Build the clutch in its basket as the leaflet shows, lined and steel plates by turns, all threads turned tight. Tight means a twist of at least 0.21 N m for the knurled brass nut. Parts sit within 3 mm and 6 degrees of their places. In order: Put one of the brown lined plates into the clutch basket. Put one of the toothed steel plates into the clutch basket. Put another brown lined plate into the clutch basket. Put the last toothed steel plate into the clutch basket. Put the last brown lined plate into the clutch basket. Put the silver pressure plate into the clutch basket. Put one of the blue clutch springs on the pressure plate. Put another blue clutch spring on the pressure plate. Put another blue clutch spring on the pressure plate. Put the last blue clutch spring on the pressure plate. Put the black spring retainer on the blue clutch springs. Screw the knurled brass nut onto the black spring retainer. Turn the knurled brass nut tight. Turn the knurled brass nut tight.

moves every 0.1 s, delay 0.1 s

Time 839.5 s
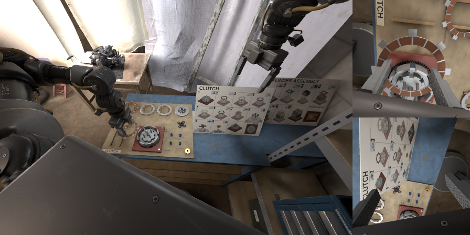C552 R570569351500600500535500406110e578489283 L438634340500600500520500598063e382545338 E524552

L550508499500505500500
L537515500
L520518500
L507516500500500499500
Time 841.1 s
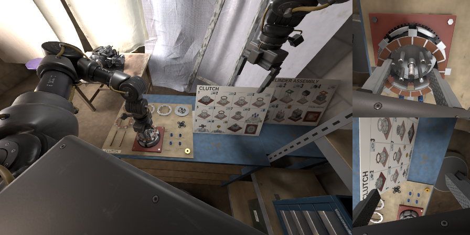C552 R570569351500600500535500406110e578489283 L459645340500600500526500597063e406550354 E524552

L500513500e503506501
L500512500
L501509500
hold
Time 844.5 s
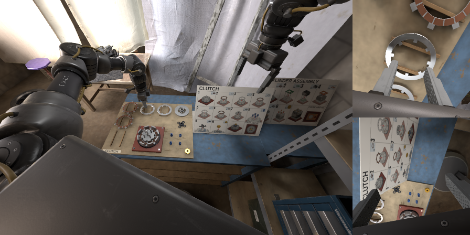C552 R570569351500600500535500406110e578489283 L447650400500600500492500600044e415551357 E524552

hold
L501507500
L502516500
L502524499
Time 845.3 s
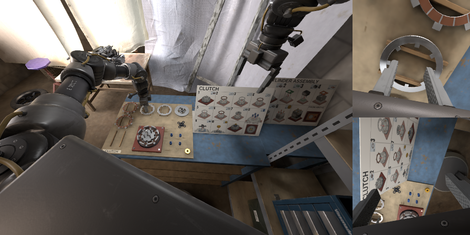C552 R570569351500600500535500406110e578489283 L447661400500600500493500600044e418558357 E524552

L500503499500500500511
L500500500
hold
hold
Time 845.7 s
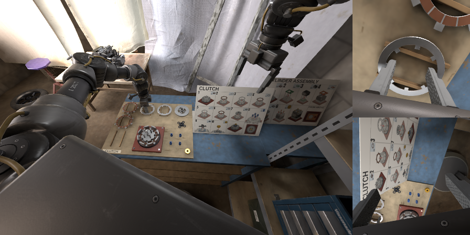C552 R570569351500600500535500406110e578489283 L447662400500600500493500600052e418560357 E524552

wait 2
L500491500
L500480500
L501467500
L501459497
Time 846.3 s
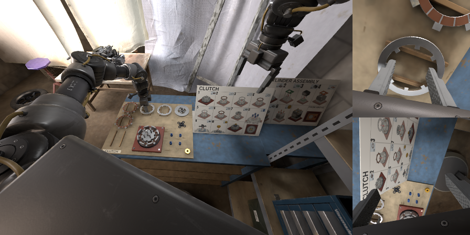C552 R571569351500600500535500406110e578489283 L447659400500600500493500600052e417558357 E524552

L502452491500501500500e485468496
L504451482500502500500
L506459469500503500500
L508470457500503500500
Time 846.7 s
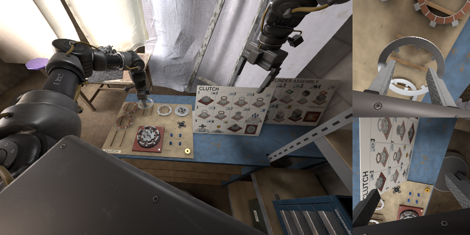C552 R570570351500600500535500406110e578489283 L448643397500600500494500600052e412547355 E524552

L510483448500503500500
L511493444499504500500
L512499442499504500500e489498494
L512501442499504500500
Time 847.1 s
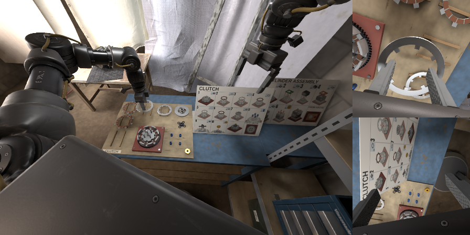C552 R571570351500600500535500406110e578489284 L451634380500600501498499600052e403543352 E524552

L512501442499504500500
L512501441499504500500
L511501443499504500500
L510503448
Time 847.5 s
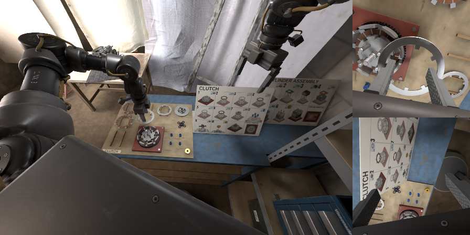C552 R571569351500600500535500406110e578489283 L456634358500600501503499600052e400542350 E524552

L509510460499502500500e514506507
L506517472e514508507
L503518486e509511504
Re500500500 L501514494e504510502
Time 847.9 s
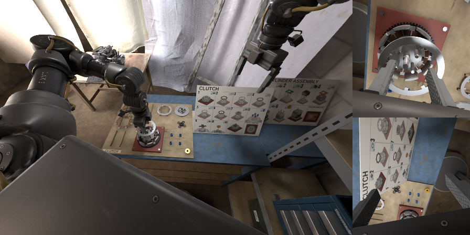C552 R570569351500600500535500406110e578489284 L459637343500600501506500600052e405545353 E524552

L500508499
L500502500
hold
hold
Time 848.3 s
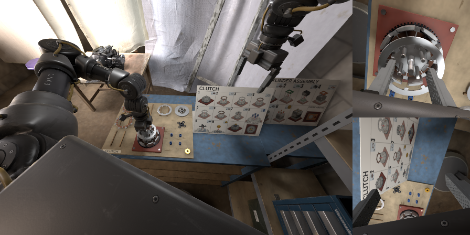C552 R571569351500600500535500406110e578489283 L459642340500600500506500600052e406547353 E524552

hold
L499505500
L498511500
L498514500
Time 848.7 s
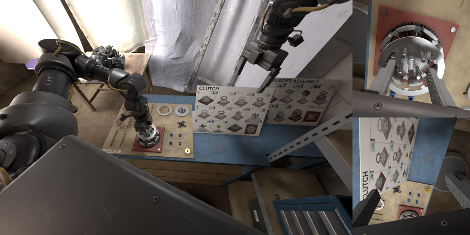C552 R570569351500600500535500406110e578489283 L459642340500600500506500600052e406548353 E524552

L500513500
L501513500
L501513500
L500512500
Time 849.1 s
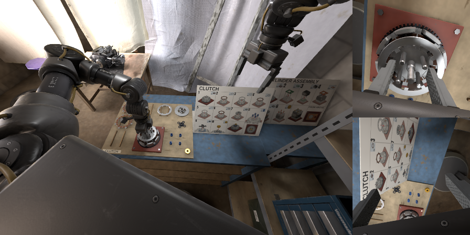C552 R571569351500600500535500406110e578489283 L459647340500600500506500600052e406552353 E524552

L500509499
L500505499
hold
hold
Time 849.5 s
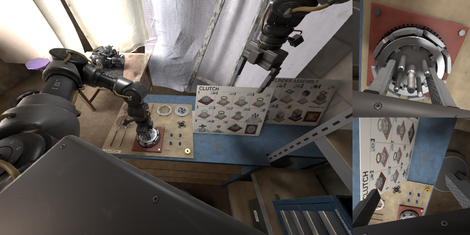C552 R571569351500600500535500406110e578489283 L459651340500600500506500600052e407554354 E524552

L500500500500500500494
hold
hold
hold
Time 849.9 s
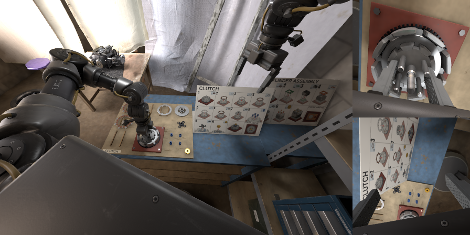C552 R570569351500600500535500406110e578489283 L459651340500600500506500600046e406554354 E524552

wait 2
L500488500
L500476500
L500462501
L496458502500500500506e491469495
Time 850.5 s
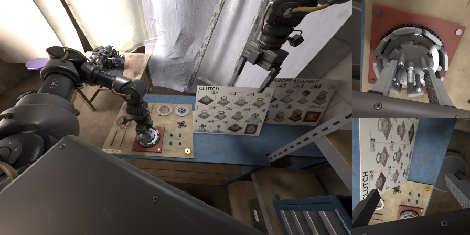C552 R571569351500600500535500406110e578489283 L459647340500600500506500600046e406552353 E524552

L482466511
L467482521
L456498529
L452506533
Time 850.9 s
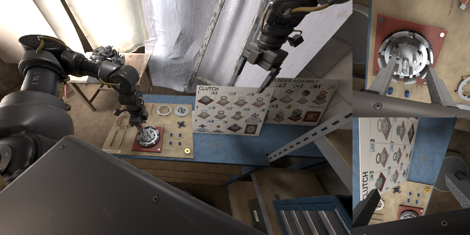C552 R570569351500600500535500406110e577489284 L452635344500600500506500600052e397543349 E524552

L452510533
L453510532
L453509532e476504479
L453510532
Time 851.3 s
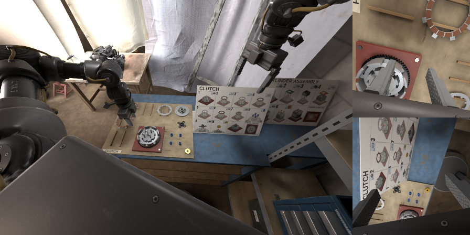C552 R571569351500600500535500406110e578489283 L435638357500600499506501600052e382546339 E524552

L454511532
L458514528
L468518522
L478521515
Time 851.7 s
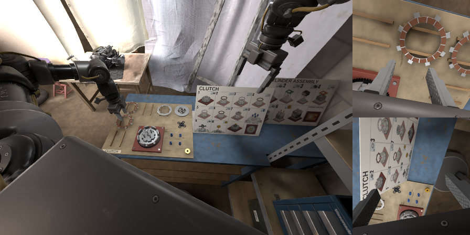C552 R571569351500600500535500406110e578489283 L417642369501600499506501600052e376548333 E524552

L489519508
L496514503
L499508500
hold
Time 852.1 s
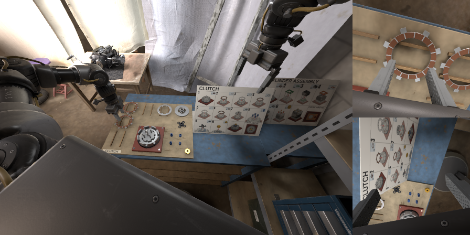C552 R570569351500600500535500406110e578489283 L411649373500600499507501600052e376551333 E524552

hold
hold
L501507500
L502516500
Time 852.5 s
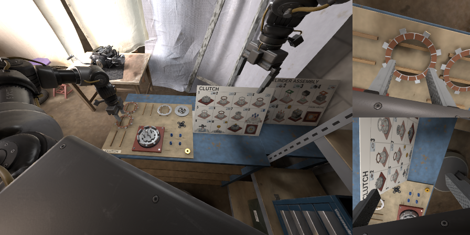C552 R571569351500600500535500406110e578489283 L411650373500600500506500600052e376551333 E524552

L502524499
L501526499501500500500e507507507
L500523500
L500517500
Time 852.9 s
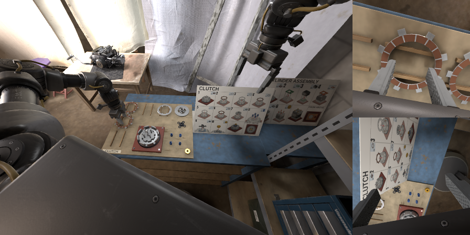C552 R570569351500600500535500406110e578489283 L412659372500600500506500600052e378554335 E524552

hold
L500503500500500500513
hold
hold
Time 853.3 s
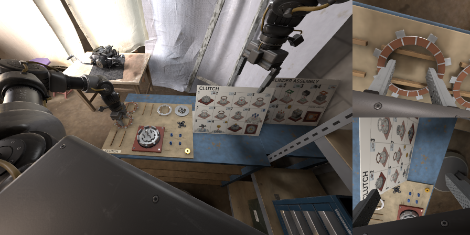C552 R571569351500600500535500406110e578489283 L412662373500600500506500600052e379555336 E524552

hold
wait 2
L500490500
L501478500
L501463499
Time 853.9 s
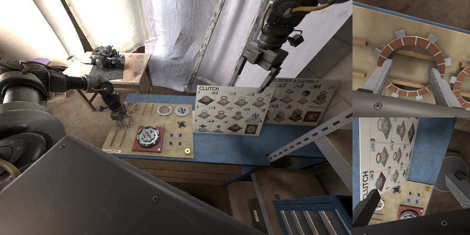C552 R571569351500600500535500406110e578489283 L411661373500600500506500600062e379555336 E524552

L503455497
L510449493500497500500
L520450486500494500500
L533461478500492500500
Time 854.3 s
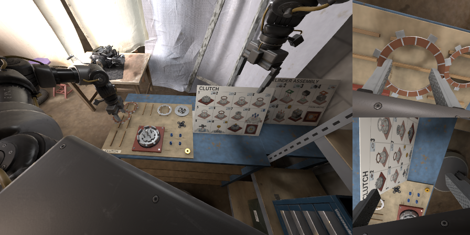C552 R571569351500600500535500406110e578489283 L413646372500600501505499600062e375549332 E524552

L542476471499491501500e511487511
L549489467499491500500
L552496465499491500500
L553500464499491500500
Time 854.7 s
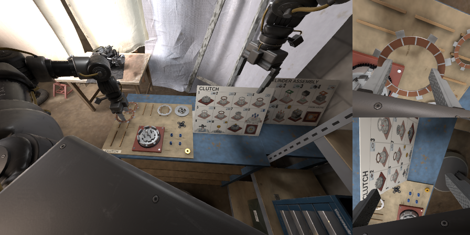C552 R571570351500600500535500406110e578489284 L427635362500600501494499600062e378545335 E524552

L553500464499491500500
L551501464499491499500e543495529
L548502467500492499500
L539509473500494500500
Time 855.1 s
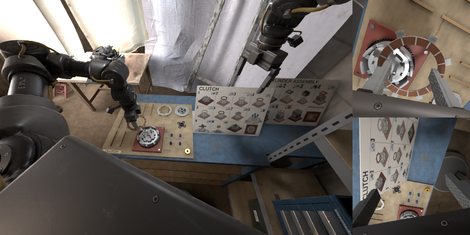C552 R570569351500600500535500406110e578489283 L447634348500600501482499598062e392544345 E524552

L528516481
L515518490
L505515496
L500509499
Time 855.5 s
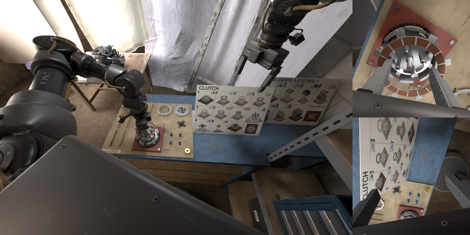C552 R570569351500600500535500406110e577489283 L459638340499600501477499597063e405545353 E524552

hold
hold
hold
hold
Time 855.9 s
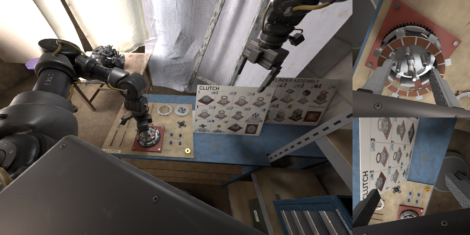C552 R571569351500600500535500406110e578489283 L459641340500600501477499597063e406547353 E524552

hold
hold
L500505499
L499511499
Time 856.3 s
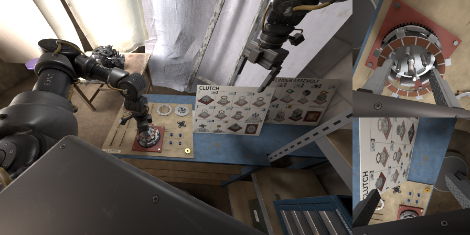C552 R571569351500600500535500406110e577489283 L459641340500600500477499597063e406547353 E524552

L499514499
L500514500
L500513500
L500513500
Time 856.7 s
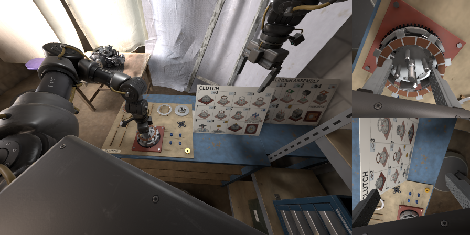C552 R570569351500600500535500406110e577489283 L459645340500600500477499597063e406551354 E524552

L500511500
L500509500
L500505500
hold
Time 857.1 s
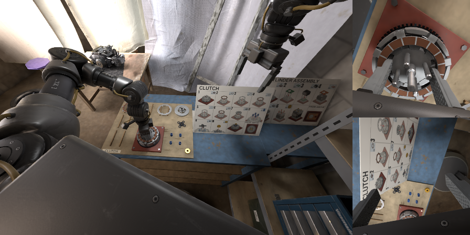C552 R570569351500600500535500406110e577489283 L459650340500600500477500597063e407554354 E524552

hold
L500500499500500499494
hold
hold
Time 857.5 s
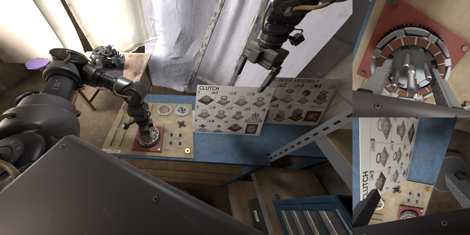C552 R570569351500600500535500406110e577489283 L459651340500600500477499597063e406554354 E524552

hold
hold
hold
L500488500
L500475500
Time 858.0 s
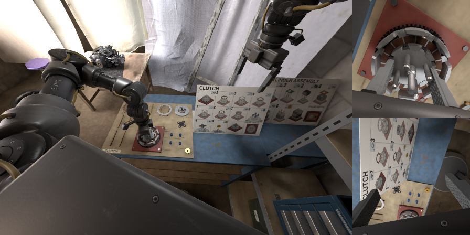C552 R570569351500600500535500406110e577489283 L459651340500600500477500597057e406554353 E524552

L501460502e499469499
L503455506500501501487e500461500
L508466523500505501500e505468500
L515485541499510501500e510485503
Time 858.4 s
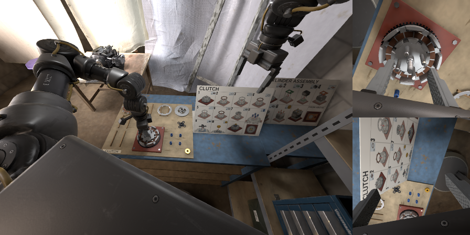C552 R571570351500600500535500406110e578489284 L459639341500600501477499597057e405546353 E524552

L518500554499514500500e515496506
L520506558500516500500
L519510557500517500500
L520511557501518500500
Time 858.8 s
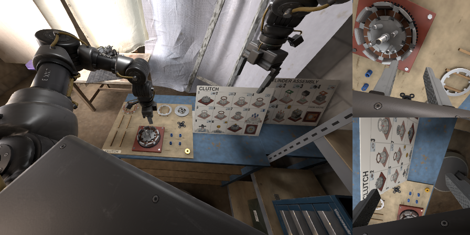C552 R570569351500600500535500406110e578489284 L464635356500600499490501600044e410541355 E524552

L520510557501518500500
L520510557501517500500e537503509
L519512556501517500500e543504508
Re499502500 L518513554501517500500
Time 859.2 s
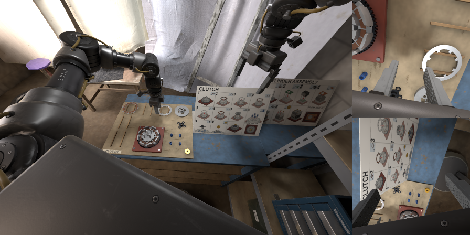C552 R570570351500600500535500406110e578489284 L473640381500600499516501599044e423544359 E524552

L514518542501513500500
L510522529501509500500
L505523514
L502517507
